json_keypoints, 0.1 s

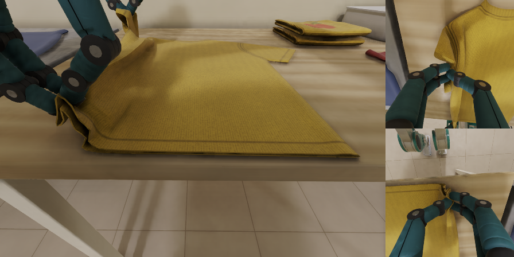R 307 109 829, 0 6 -100, 2 100 6, 0, tips 0 -4 141, 12 7 144, -12 8 145. L 585 130 865, 0 5 -100, -1 -100 -5, 0, tips 0 3 141, 12 -8 145, -12 -6 144. Base. Head 0 40. Camera 178 0 897, 76 0 -64, 0 -100 0
{"right": {"points": [306.4, 101.9, 949.1, 306.6, 98.8, 828.7, 307.0, 118.8, 829.9], "thumb": [0.0, -4.4, 140.8], "index": [11.5, 7.0, 144.5], "middle": [-11.5, 7.5, 144.8]}, "left": {"points": [585.6, 123.5, 985.3, 585.1, 120.0, 864.9, 585.3, 140.0, 866.0], "thumb": [0.0, 2.5, 140.7], "index": [11.5, -7.6, 144.6], "middle": [-11.5, -5.8, 144.0]}, "base": [0.0, 0.0, 0.000], "head": [0.002, 0.700]}

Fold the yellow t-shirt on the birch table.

{"right": {"points": [305.4, 94.0, 951.9, 305.7, 94.1, 831.5, 306.0, 114.0, 833.1], "thumb": [0.0, 14.5, 129.4], "index": [11.5, -11.9, 134.4], "middle": [-11.5, -11.1, 135.3]}, "left": {"points": [585.7, 107.6, 992.1, 585.1, 107.3, 871.7, 585.3, 127.2, 873.3], "thumb": [0.0, -15.8, 129.1], "index": [11.5, 11.2, 134.6], "middle": [-11.5, 11.6, 135.0]}, "base": [-0.1, 0.0, 0.000]}
